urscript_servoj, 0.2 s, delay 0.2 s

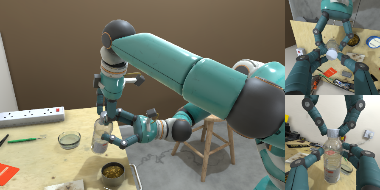R joints 54 40 -29 131 -41 -62 135, 602 -148 120, 98 2 20, -4 -94 33, 42, tips 0 -29 145, 12 32 147, -12 28 146. L joints 148 26 -86 53 -66 81 153, 602 -133 174, 13 -26 -96, -4 96 -26, 21, tips 0 19 146, 12 -20 147, -12 -17 146. Torso joints 261. Camera 657 461 549, -22 -85 -47, -97 24 2
servoj([0.9406, 0.7006, -0.5142, 2.2787, -0.7147, -1.0894, 2.3502]) # right
rq_move(170) # right
set_thumb([0.000, -0.029, 0.145]) # right
set_index([0.012, 0.032, 0.147]) # right
set_middle([-0.012, 0.028, 0.146]) # right
servoj([2.5874, 0.4453, -1.5085, 0.9267, -1.1489, 1.4123, 2.6765]) # left
rq_move(213) # left
set_thumb([0.000, 0.019, 0.146]) # left
set_index([0.012, -0.020, 0.147]) # left
set_middle([-0.012, -0.017, 0.146]) # left
set_torso([0.261])

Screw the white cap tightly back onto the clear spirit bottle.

servoj([0.9412, 0.7004, -0.5142, 2.2782, -0.7148, -1.0892, 2.3492]) # right
rq_move(201) # right
set_thumb([0.000, 0.010, 0.126]) # right
set_index([0.012, -0.002, 0.135]) # right
set_middle([-0.012, -0.003, 0.135]) # right
servoj([2.5826, 0.4444, -1.5102, 0.9299, -1.1512, 1.4074, 2.6778]) # left
rq_move(243) # left
set_thumb([0.000, 0.005, 0.140]) # left
set_index([0.012, -0.006, 0.142]) # left
set_middle([-0.012, -0.010, 0.144]) # left
